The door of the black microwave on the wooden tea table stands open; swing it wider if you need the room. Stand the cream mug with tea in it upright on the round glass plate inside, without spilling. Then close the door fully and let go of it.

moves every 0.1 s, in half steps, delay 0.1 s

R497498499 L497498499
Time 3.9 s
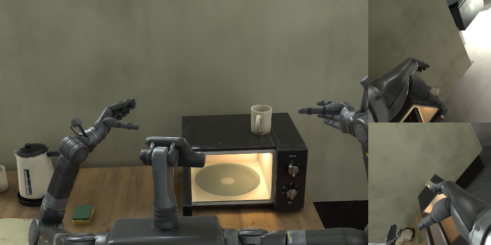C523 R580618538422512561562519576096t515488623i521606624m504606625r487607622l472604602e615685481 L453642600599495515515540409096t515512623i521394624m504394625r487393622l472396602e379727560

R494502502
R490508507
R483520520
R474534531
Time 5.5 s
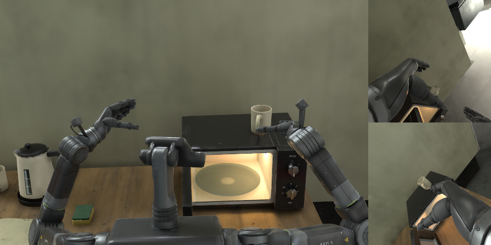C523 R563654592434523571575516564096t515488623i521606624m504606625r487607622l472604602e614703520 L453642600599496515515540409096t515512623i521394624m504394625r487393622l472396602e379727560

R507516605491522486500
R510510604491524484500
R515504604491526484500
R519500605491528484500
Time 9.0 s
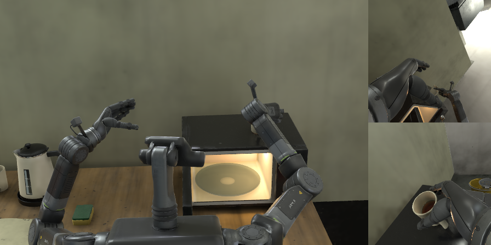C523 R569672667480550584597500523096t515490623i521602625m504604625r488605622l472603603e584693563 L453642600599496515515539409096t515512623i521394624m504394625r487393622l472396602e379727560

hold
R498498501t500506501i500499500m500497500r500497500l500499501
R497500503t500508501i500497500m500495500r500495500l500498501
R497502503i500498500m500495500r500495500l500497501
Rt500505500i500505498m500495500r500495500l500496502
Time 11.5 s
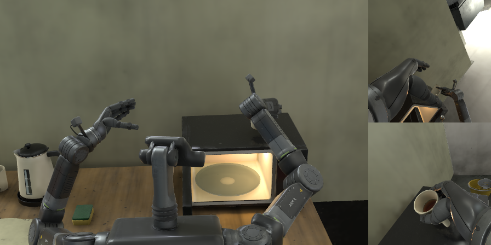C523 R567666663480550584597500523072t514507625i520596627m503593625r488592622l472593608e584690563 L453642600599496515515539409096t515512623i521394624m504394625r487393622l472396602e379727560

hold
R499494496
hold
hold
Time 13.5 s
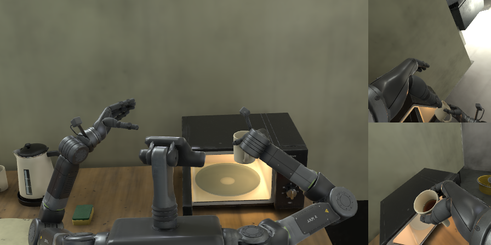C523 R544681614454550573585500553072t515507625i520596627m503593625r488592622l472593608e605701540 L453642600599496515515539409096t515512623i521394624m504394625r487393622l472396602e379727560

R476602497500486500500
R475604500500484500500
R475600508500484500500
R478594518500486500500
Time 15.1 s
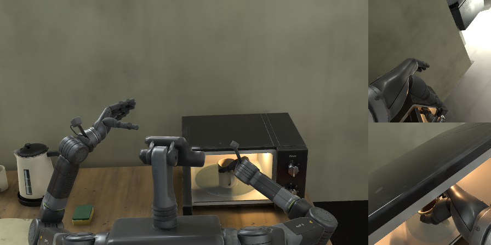C523 R535725656441550563573500568072t515507625i520596627m504593625r487592621l472593608e594722550 L453642600599496515515539409096t515512623i521394624m504394625r487393622l472396602e379727560

R500514500
R501510497
R499504498
Ri500486502r501499500
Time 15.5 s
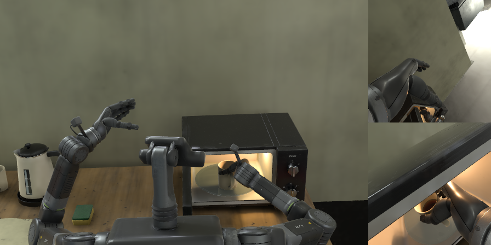C523 R535727656441550563573500568072t515507625i521596627m504593625r487592621l472593608e594724549 L453642600599496515515540409096t515512623i521394624m504394625r487393622l472396602e379727560

hold
hold
Rt501519499i500493502m500491500 L501506496504502505500
Rt499500500i499500500m499500500r499500500 L501516491508506512500
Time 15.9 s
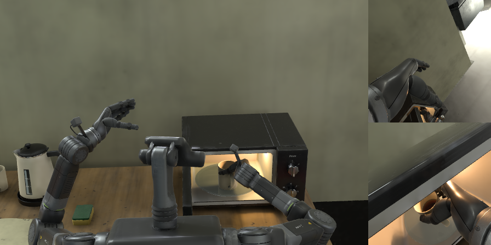C523 R535727656441550563573500568073t516507625i521597627m504593625r487592621l472593608e594724549 L453643600599497514514541410096t515512623i521394624m504394625r487393622l472396602e379727559

Rt500499500i499500500m500501500r499501500l500501500 L501528485511508522500
Rt500499500i499500500m500502500r500502500l500502500 L501536483515512527500
R499500498t500499500i500501500m500502500r500503500l500503499 L502538480518514530500
Rt500499500i500501500m500503500r500504500 L502538480518514530500
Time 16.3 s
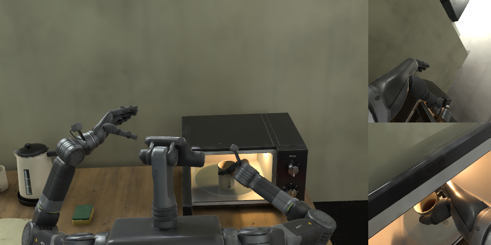C523 R535728656441550563573500568079t516504625i520600626m504595625r487594621l472594607e594724549 L453651596599513507499551414096t515512623i521394624m504394625r487393622l472396602e374728555

Rt499488499i501503499m500508500r500509500l500508496 L504538480518512530500
Rt499483498i501505499m500510500r500512500l500508496 L505538482516512531500
Rt500487498i501506498l500508496 L505538482517514532500
R499496496r501505500 L505536482519514532500
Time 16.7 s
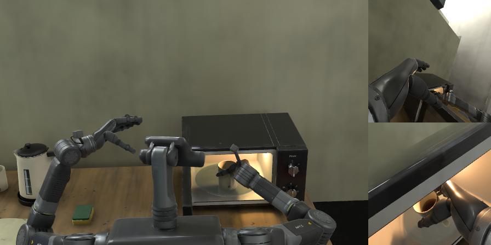C523 R535728656441550563573500568096t515489623i521605625m504605625r487606622l472602603e594724549 L454660593594534501479558422096t515512623i521394624m504394625r487393622l472396602e371728553

R504490492i500501500 L505534482518512530500
R512484486 L506536479518512530500
R524472476 L506536479517514532500
R530464463e533474472 L506536481517514532500
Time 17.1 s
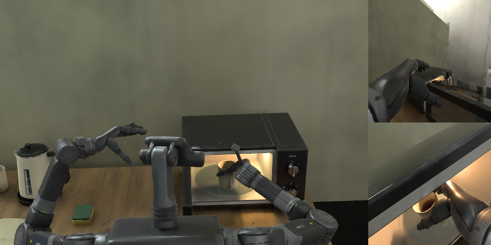C523 R537725654441550563573500568096t515488623i521605625m504606625r488607622l472604602e596722547 L455669589584554498459561432096t515512623i521394624m504394625r487393622l472396602e371726553

R532462450 L506536481516512531500
R528470438 L506536481518512530500
R523480423 L506536481518514530500
R519490410 L506536481516514531500
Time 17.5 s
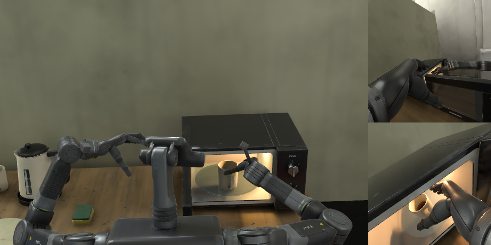C523 R544719641441550564573500568096t515488623i521604625m504606625r488607622l472604602e605717537 L456678586570572499440558445096t515512623i521394624m504394625r487393622l472396602e370724554

R518496400 L506538479516512531500
R518498393 L506540479519512532500
R522498394 L508542479519512532500
R531496400 L510544478518514530500
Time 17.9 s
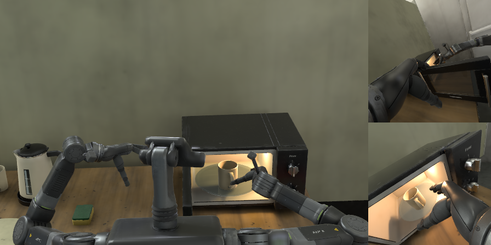C523 R548719620441550564574500568096t515488623i521604625m504606625r488607622l472604602e614710519 L456687582552585504423548458096t515512623i521394624m504394625r487393622l472396602e370721555

R546494409 L516556478516514531500
R561492421 L523566480516512529500
R580490436 L535576484511508522500
R592490447e485408377 L544576488508506512500
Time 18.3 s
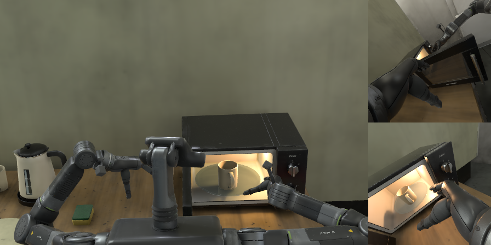C523 R560718603441550564573500568096t515488623i521604625m504606625r488607622l472604602e617692493 L461701578535593509412536469096t515512623i521394624m504394625r487393622l472396602e372723556

R599488455 L551564494504502505500
R600486457 L553544495
R600488459 L562524497500496500500
R596488460 L570508496502494499500
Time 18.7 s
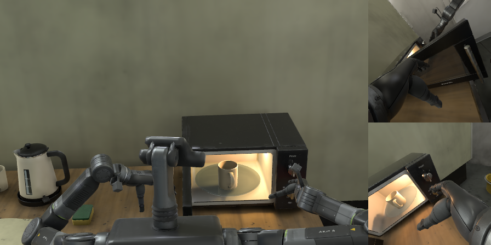C523 R581716595441550563573500568096t515488623i521604625m504606625r488607622l472604602e611676473 L473712578532594511411534470096t515512623i521394624m504394625r487393622l472396602e378728559

R585488464 L582500499501490497500
R567492472 L591500502501486496500
R546494481 L598500510503482495500i501496499
R528494489 L597500519503480495500
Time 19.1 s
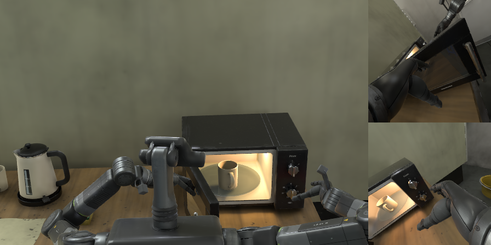C523 R597715589441550563573500568096t515488623i521604625m504606625r488607622l472604602e604664469 L491712579533593514415536462096t515512623i521395624m504394625r487393622l472396602e394726568

R510496493 L592500531503480495500
L588500543504478494500i500499500
R497496499 L580500554504478494500
L575500562503478495500
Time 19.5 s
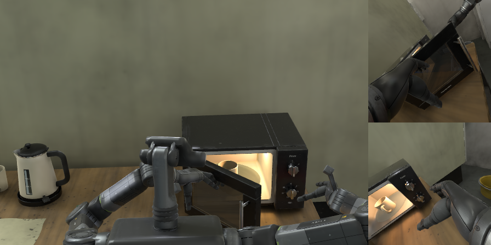C523 R598714588441550563573500568096t515488623i521604625m504606625r488607622l472604602e604663469 L510713587533592521423539450096t515512623i521394624m504394625r488394622l472396602e412724574

L564500568503478497500
R497498499 L551500566505480496500
L536500560505484496500
L523500551503486497500
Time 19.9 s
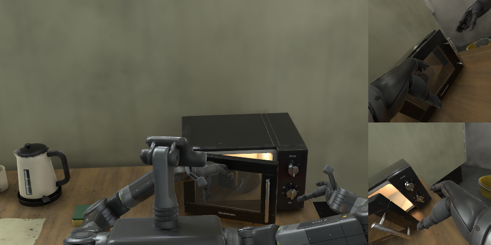C523 R598714588441550563573500568096t515488623i521604625m504606625r488607622l472604602e604663469 L522713601532591527431542441096t515512623i521394624m504394625r488393622l472396602e423723575

L514498542503488497500
L509498533503492497500
L506498525501494497500
L504498518
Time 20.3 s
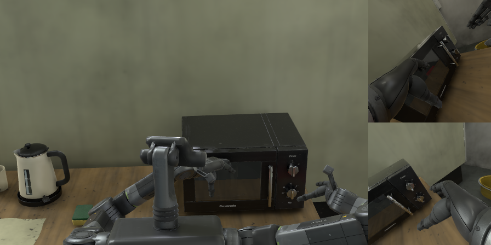C523 R598714588441550563573500568096t515488623i521604625m504606625r488607622l472604602e604663469 L525714609531590530436543437096t515512623i521394624m504394625r488393622l472396602e426722576

L501496510
L497498505500498500500
L497500503500498500500
Ll497496498
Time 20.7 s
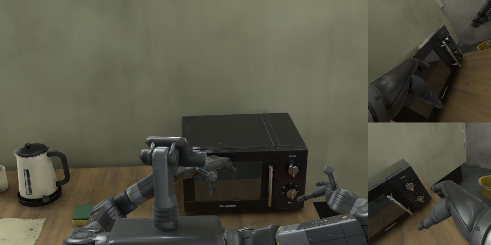C523 R598714588441550563573500568096t515488623i521604625m504606625r488607622l472604602e604663469 L526713610531590531436544437096t515512623i521394624m504394625r488393622l474398603e427722576

Ll496496498
Ll496495498
Ll495495497
R498500501
R499500503 Ll495494497
hold
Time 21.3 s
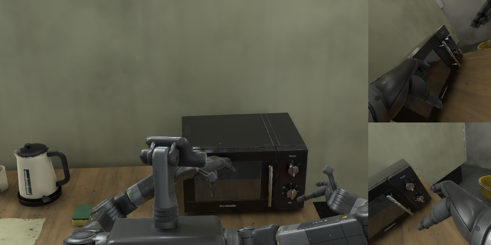C523 R598715588441550563573500568096t515488623i521604625m504606625r488607622l472604602e604663469 L526713610531590531436544437096t515512623i521394624m504394625r488393622l474398603e427722576

Ll494494496
Ll494494496
hold
Ll494492495
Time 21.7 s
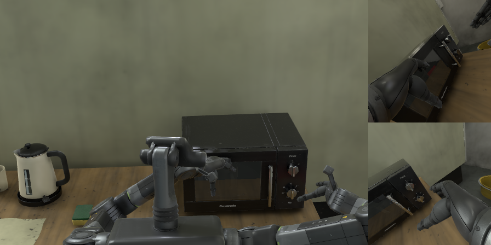C523 R598715588441550563573500568096t515488623i521604625m504606625r488607622l472604602e604663469 L526714610531590531436544437096t515512623i521394624m504394625r488393622l472396601e427722576

Ll493491494
Ll494495497
L495496504l494492495
L493494498l495496498
L489490487
L484482469l496499500
L480476450l498501501
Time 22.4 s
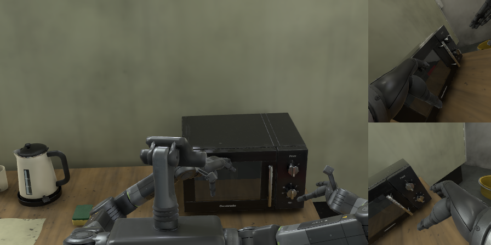C523 R598715589441550563573500568096t515488623i521604625m504606625r488607622l472604602e604663469 L525712608531590531437544436096t515512623i521394624m504394625r488393622l468392600e426722576

L477468430l503503502
L474466420l504502502
L476468426l503501501
R497498499 L481476441e504480505
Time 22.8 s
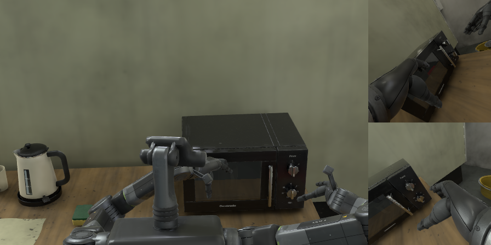C523 R598715588441550563573500568096t515488623i521604625m504606625r488607622l472604602e604663469 L520706594531590531437544436096t515512623i521394624m504394625r488393622l471395601e426720576

L486482458e500476506
L492488475e496476506
L496494487l501501500e497486505
hold
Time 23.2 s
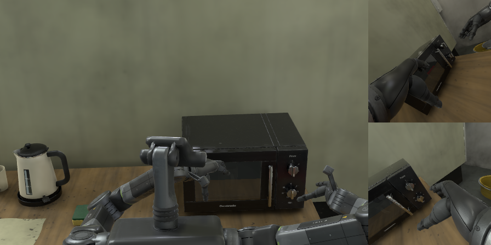C523 R598715589441550563573500568096t515488623i521604625m504606625r488607622l472604602e604663469 L518703587531590531437544436096t515512623i521394624m504394625r488393622l471395602e425716577

L497498499
hold
hold
hold
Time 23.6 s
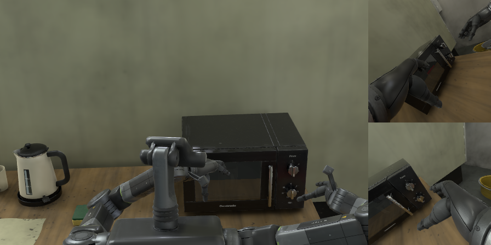C523 R598715589441550563573500568096t515488623i521604625m504606625r488607622l472604602e604663469 L518703586531590531437544436096t515512623i521394624m504394625r488393622l472396602e425716577

L497498497
L497496497
L497496497
hold
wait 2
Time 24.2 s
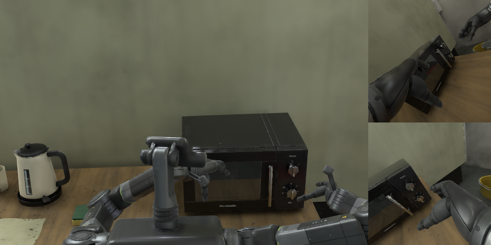C523 R598715589441550563573500568096t515488623i521604625m504606625r488607622l472604602e604663469 L518703586531590531437544436096t515512623i521394624m504394625r488393622l472396602e425715577

hold
hold
hold
hold
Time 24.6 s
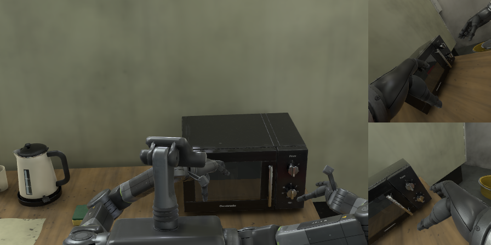C523 R598715589441550563573500568096t515488623i521604625m504606625r488607622l472604602e604663469 L518703586531590531437544436096t515512623i521394624m504394625r488393622l472396602e425715577

hold
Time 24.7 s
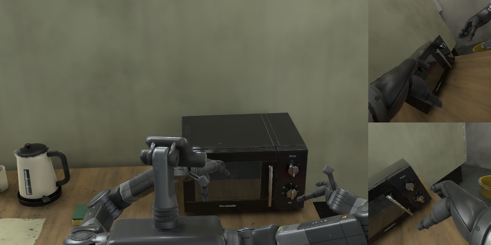C523 R598715589441550563573500568096t515488623i521604625m504606625r488607622l472604602e604663469 L518703586531590531437544436096t515512623i521394624m504394625r488393622l472396602e425715577

hold
hold
hold
hold
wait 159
done
